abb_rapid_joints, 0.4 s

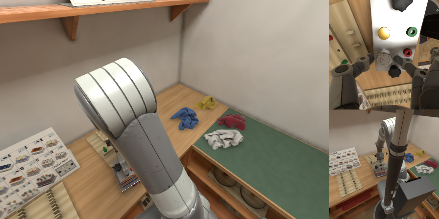R joints -32 19 -28 124 1 48 165, 476 50 1028, -3 0 -100, -100 5 3, 47, tips 0 -36 176, 30 112 167, 0 34 178, -30 111 167. Torso joints 841. Base. Head -35 41. Camera 9 109 1719, 62 -43 -66, -57 -82 0
MoveAbsJ [-31.6,18.6,-27.8,124.5,0.8,47.9,165.2], vmax, fine, tool0;
g_MoveTo 46.6;
Set_thumb [0.0,-36.2,175.7];
Set_index [30.3,111.8,167.1];
Set_middle [0.0,33.7,177.8];
Set_ring [-30.3,111.2,166.9];
Set_torso [841.4];
Set_base [0.0,0.0,0.0];
Set_head [-34.6,41.3];

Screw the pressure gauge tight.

MoveAbsJ [-28.4,18.1,-23.8,123.7,-3.1,49.4,146.9], vmax, fine, tool0;
g_MoveTo 46.9;
Set_thumb [0.0,-37.1,175.6];
Set_index [30.3,123.6,158.2];
Set_middle [0.0,34.1,177.7];
Set_ring [-30.3,123.4,157.8];
Set_base [0.1,0.0,0.0];
